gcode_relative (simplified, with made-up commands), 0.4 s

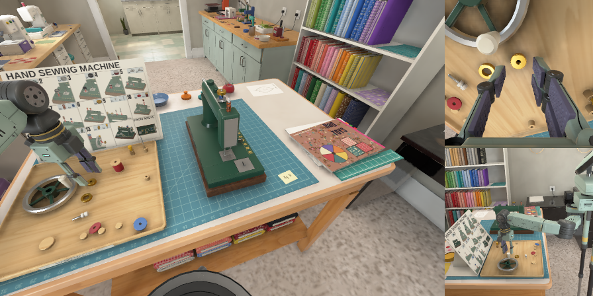R 683 257 53, -3 -6 -100, 92 -39 0, 38. Base. Head -17 43. Camera 235 -24 481, 70 -22 -68, -30 -96 0

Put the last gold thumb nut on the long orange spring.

G91 G1 X0.0 Y-0.3 Z-20.4 A-0.1 B0.0 C-0.6 S38.0
